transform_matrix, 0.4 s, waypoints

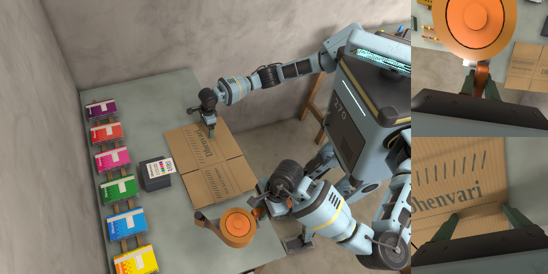R 565 -292 22, -1 2 -100, 20 -98 -2, 100. L 506 298 308, 17 3 -98, 12 -99 -1, 22. Base. Camera 770 656 1211, -13 -60 -79, -99 17 3
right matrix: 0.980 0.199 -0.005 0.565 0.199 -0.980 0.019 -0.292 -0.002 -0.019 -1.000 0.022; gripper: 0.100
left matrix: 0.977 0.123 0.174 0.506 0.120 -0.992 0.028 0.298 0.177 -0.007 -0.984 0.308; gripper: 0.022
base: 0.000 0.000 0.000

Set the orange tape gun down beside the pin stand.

right matrix: 0.983 0.182 -0.010 0.565 0.182 -0.983 -0.005 -0.294 -0.010 0.003 -1.000 0.061
left matrix: 0.976 0.125 0.178 0.504 0.122 -0.992 0.027 0.294 0.180 -0.005 -0.984 0.241; gripper: 0.000
base: -0.001 0.000 0.001
